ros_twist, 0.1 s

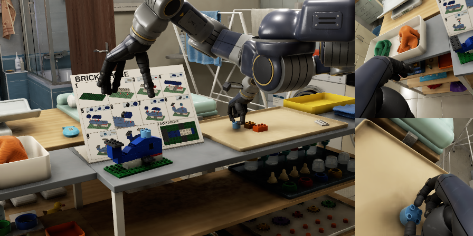R 501 -378 25, -2 1 -100, 83 -55 -2, 15, tips 17 25 107, 18 67 108, 6 44 64, -10 42 57, -21 41 51. L 401 332 292, 0 0 -100, -100 0 0, 96, tips 15 12 123, 21 -106 124, 4 -106 125, -13 -107 122, -28 -104 102. Base. Camera -282 1101 487, 57 -79 -25, -82 -58 -3

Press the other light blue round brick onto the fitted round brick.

right_twist: {linear: {x: -0.008, y: 0.073, z: 0.102}, angular: {x: 0.03, y: 0.00, z: 0.17}}
right_gripper: {position: 0.000}
right_thumb: {thumb_x: 0.000, thumb_y: 0.000, thumb_z: 0.000}
right_index: {index_x: 0.000, index_y: 0.000, index_z: 0.000}
right_middle: {middle_x: 0.000, middle_y: 0.000, middle_z: 0.000}
right_ring: {ring_x: 0.000, ring_y: 0.000, ring_z: 0.000}
right_little: {little_x: 0.000, little_y: 0.000, little_z: 0.000}
left_twist: {linear: {x: 0.000, y: 0.000, z: 0.000}, angular: {x: 0.00, y: 0.00, z: 0.00}}
left_gripper: {position: 0.096}
left_thumb: {thumb_x: 0.000, thumb_y: 0.000, thumb_z: 0.000}
left_index: {index_x: 0.000, index_y: 0.000, index_z: 0.000}
left_middle: {middle_x: 0.000, middle_y: 0.000, middle_z: 0.000}
left_ring: {ring_x: 0.000, ring_y: 0.000, ring_z: 0.000}
left_little: {little_x: 0.000, little_y: 0.000, little_z: 0.000}
cmd_vel: {linear: {x: 0.000, y: 0.000}, angular: {z: 0.00}}
